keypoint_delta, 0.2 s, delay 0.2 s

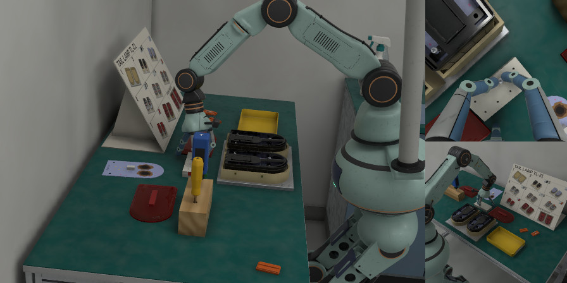R 19 833 1743, 21 95 -25, -96 14 -25, 74, tips 0 -3 144, 17 10 148, -97 56 127. Base. Camera 871, 3 40 91, 100 -6 0

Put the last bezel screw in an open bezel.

R499496501495502498504500501t500500500i499499499m500500501 B500500500
